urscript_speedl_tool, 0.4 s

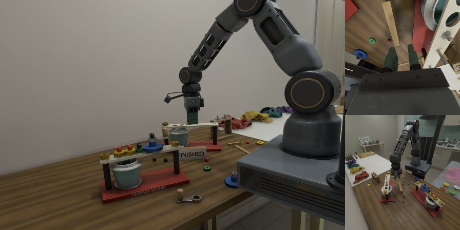R 71 207 909, -1 100 0, -6 0 100, 27. Base. Camera 365, -1 19 98, 100 6 0

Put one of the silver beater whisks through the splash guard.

speedl(in_tool([-0.116, 0.163, -0.115, 0.00, -0.01, -0.07]), a=5)
rq_move(193)
set_base([0.000, 0.000, 0.000])
